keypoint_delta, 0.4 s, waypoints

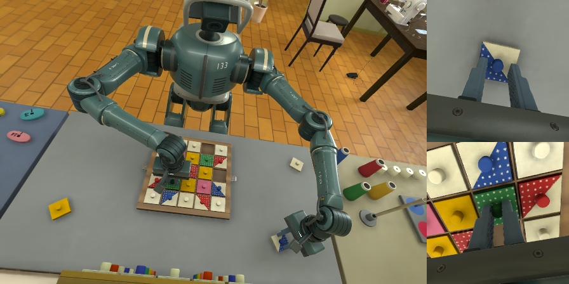R -36 666 287, 0 100 0, -100 0 7, 13. L 343 673 109, -16 98 -6, -34 0 94, 28. Base. Camera 704, 13 81 57, 99 -16 0

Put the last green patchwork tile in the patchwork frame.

R500504500487501500513500499 L499506499500500499500500499 B500500500
